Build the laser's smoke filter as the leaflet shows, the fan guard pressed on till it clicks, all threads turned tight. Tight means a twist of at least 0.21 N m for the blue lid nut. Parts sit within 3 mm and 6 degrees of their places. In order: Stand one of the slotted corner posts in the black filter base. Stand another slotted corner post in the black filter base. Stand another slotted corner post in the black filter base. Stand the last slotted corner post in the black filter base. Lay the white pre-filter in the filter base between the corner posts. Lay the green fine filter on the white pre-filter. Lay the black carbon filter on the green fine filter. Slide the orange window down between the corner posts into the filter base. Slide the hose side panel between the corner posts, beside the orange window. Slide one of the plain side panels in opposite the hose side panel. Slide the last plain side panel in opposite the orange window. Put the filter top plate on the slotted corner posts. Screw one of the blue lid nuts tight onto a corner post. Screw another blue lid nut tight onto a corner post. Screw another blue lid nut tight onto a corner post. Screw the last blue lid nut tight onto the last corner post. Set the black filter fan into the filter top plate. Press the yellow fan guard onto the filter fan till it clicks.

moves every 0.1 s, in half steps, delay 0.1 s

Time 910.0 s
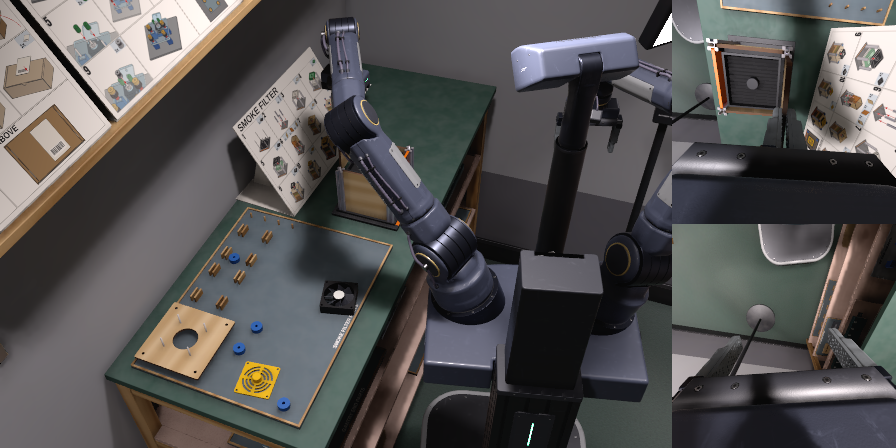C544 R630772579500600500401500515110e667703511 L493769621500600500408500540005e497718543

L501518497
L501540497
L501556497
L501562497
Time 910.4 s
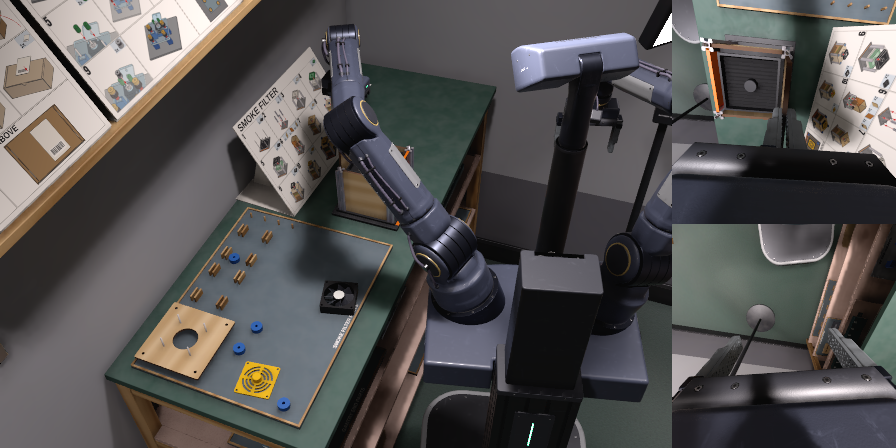C544 R630772579500600500401500515110e667703511 L493776621500600500408500540005e496718542

L501568497e483514502
L501570497
L501568497
L501564497
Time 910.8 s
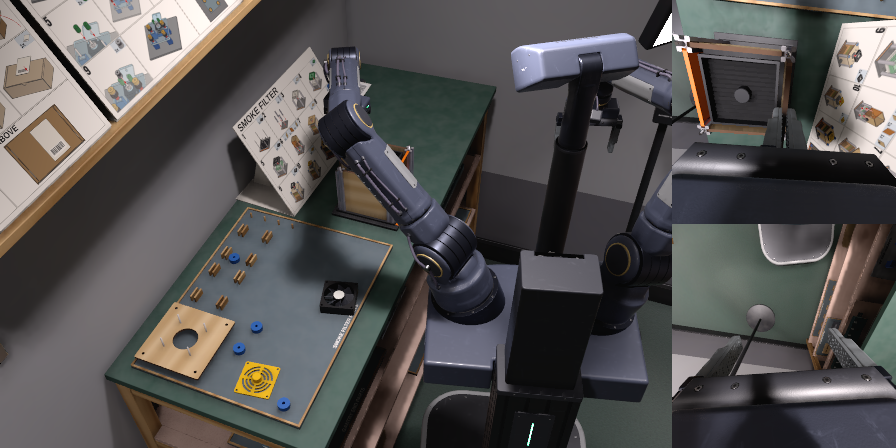C544 R630772579500600500401500515110e667703511 L493793621500600500408500540005e493721543

L501556497
L501542497
L501522497
hold
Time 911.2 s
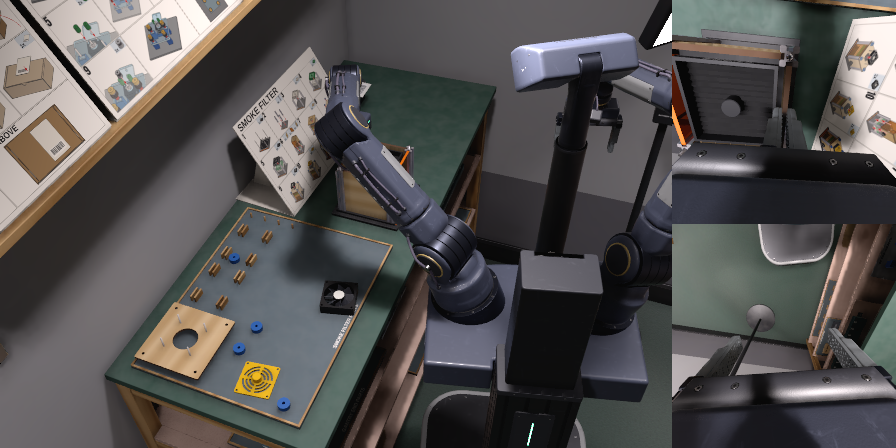C544 R630772579500600500401500515110e667703511 L493801621500600500408500540005e491723544

hold
hold
L504498498500500500511
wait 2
L501498497
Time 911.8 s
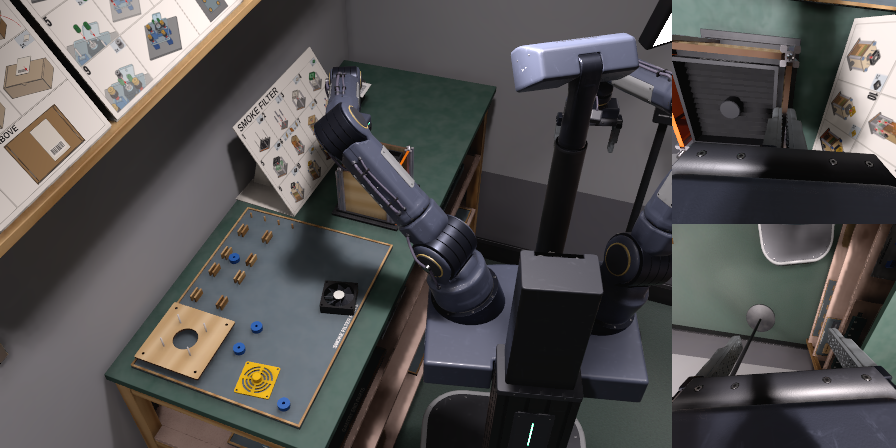C544 R630772579500600500401500515110e667703511 L493801621500600500408500540016e491723544

hold
hold
L501484497
L501462497
L492440486500496500503
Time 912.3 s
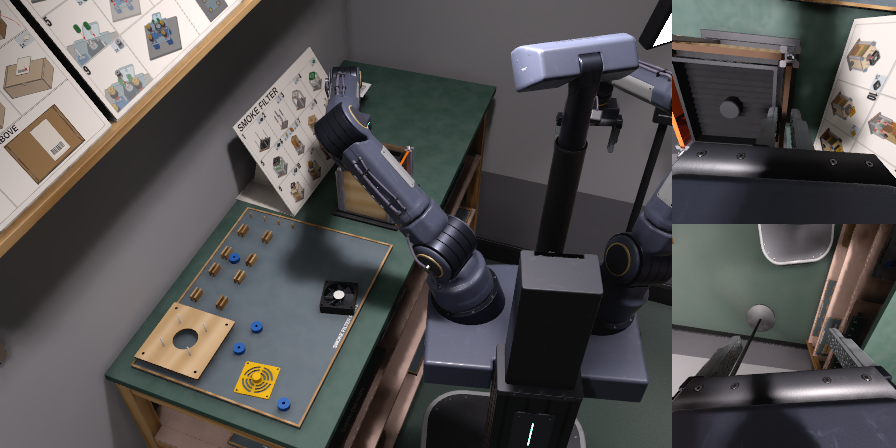C544 R630772579500600500401500515110e667703511 L493799621500600500408500540016e492722544

L478428467500488500500
L457444446500478500507
L443480426500470500500
L433510413500466500511e520472444
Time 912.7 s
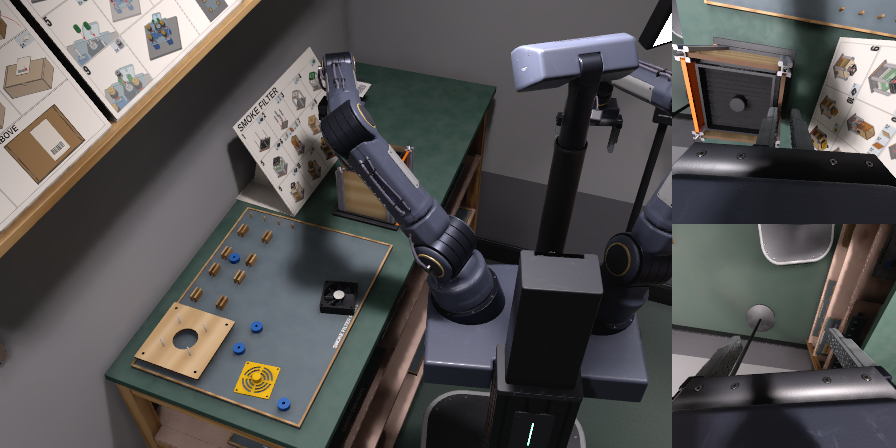C544 R630772579500600500401500515110e667703511 L486787613500600501405500530021e497715534

L431522412500466500500
L432526414500466500504
L434526415498466501500
L433524413498466501504
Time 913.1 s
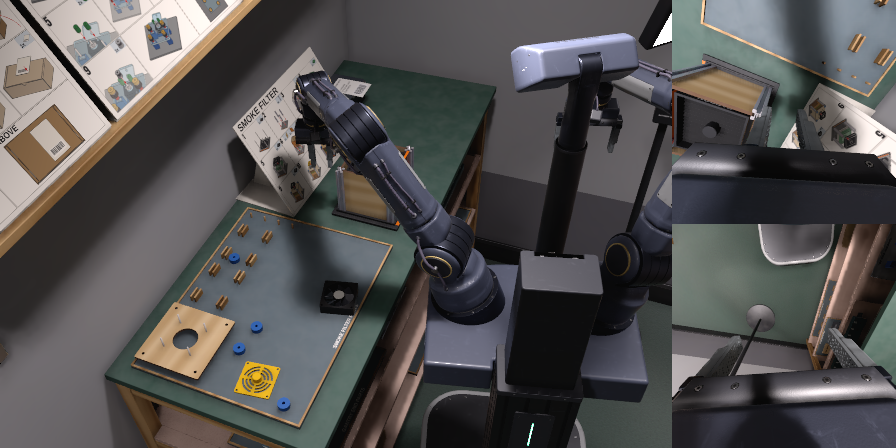C544 R630772579500600500401500515110e667703511 L471792596500600501400500505031e501711526

L431524412500466500500
L432524414500468500504
L432524414501466502500
L433524413501466502504
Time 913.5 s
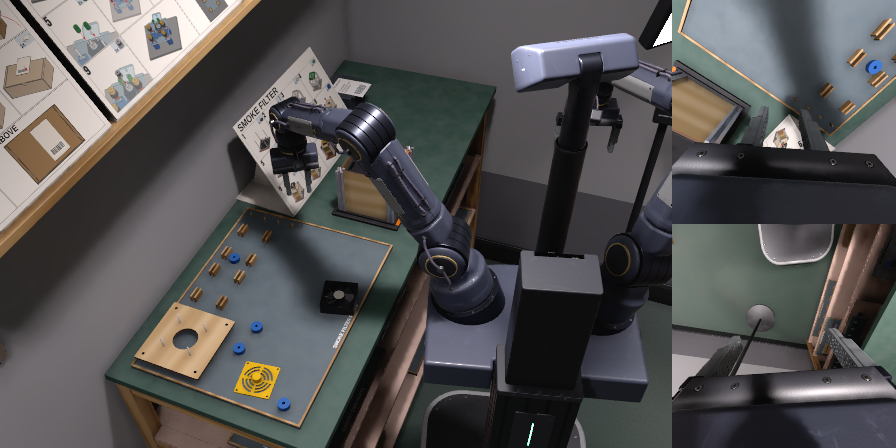C544 R630772579500600500401500515110e667703511 L455799576500600500403500477039e503709523

L433526413498466501500
L432526411498466501504
L432526416500466500500
L433526413500466500505e466520484
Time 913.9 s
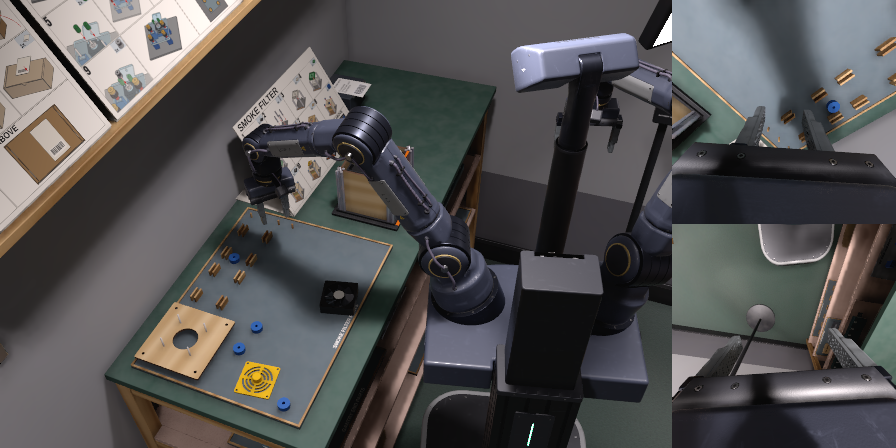C544 R630772579500600500401500515110e667703511 L442804560500600500410500457047e500711521

L433524413500466500500e463524481
L433524413500466500504e463526481
L432526416499466503500e458530481
L433526418499468503504
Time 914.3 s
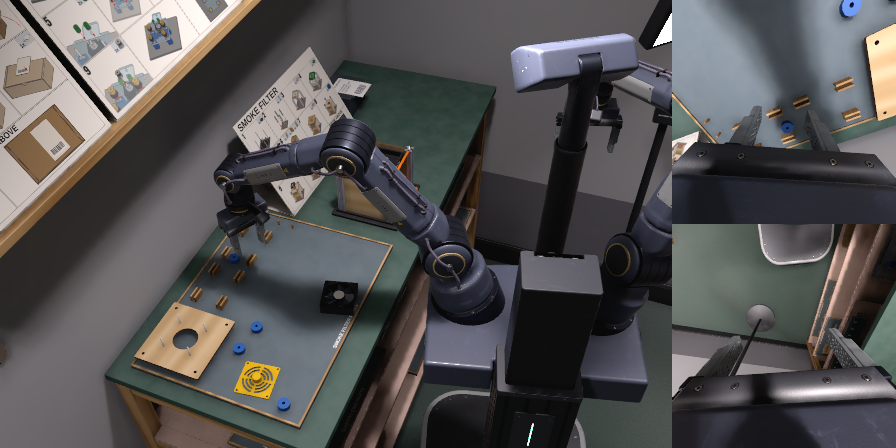C544 R630772579500600500401500515110e667703511 L427810543501600500423501436056e491717517

L433524413500466500500
L433524413500466500504
L432526411498466501500
L434526415499466503504
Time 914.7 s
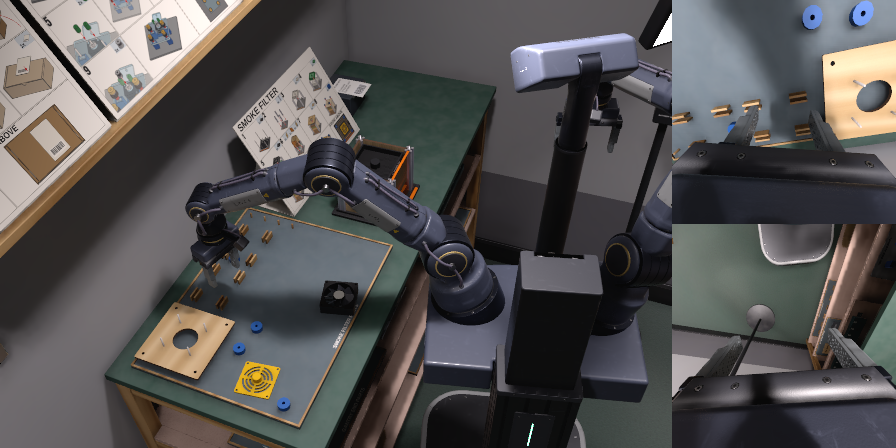C544 R630772579500600500401500515110e667703511 L412815525500600500441500419064e481726513

L437524420501468502500
L450528436500474500500
L475536466500486500500
L491532487
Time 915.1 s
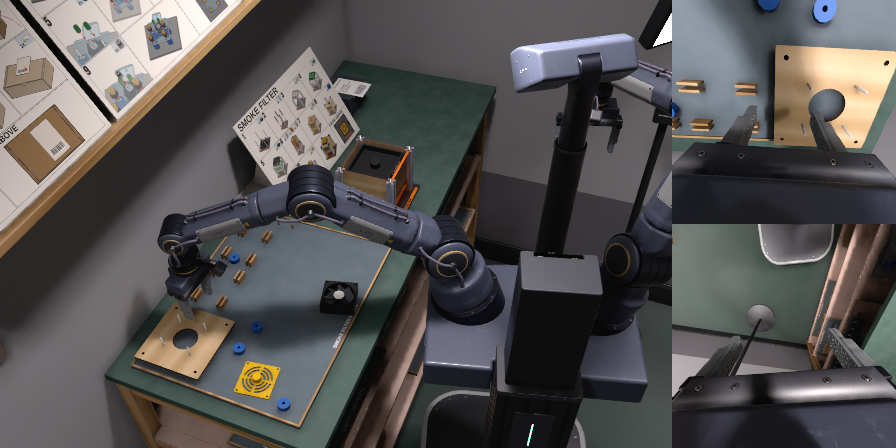C544 R630772579500600500401500515110e667703511 L400821511501600500459500409068e473737509

hold
hold
hold
hold
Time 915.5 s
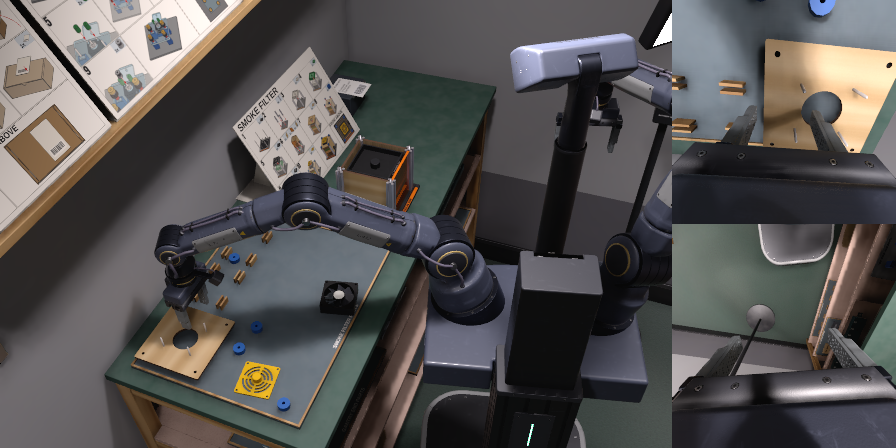C544 R630772579500600500401500515110e667703511 L399825510500600500460500408068e472738509

hold
L503498501
hold
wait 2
L500520500
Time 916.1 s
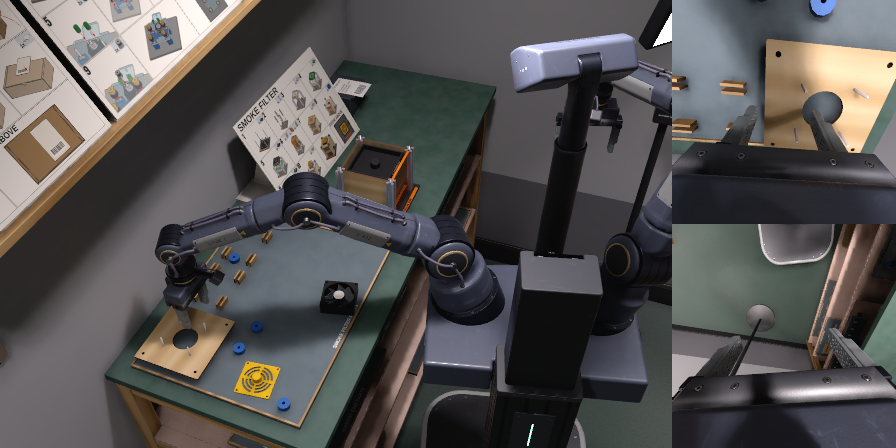C544 R630772579500600500401500515110e667703511 L399825510500600500460500408068e472738509

L500540500
L502548499
L502538499
L502522499
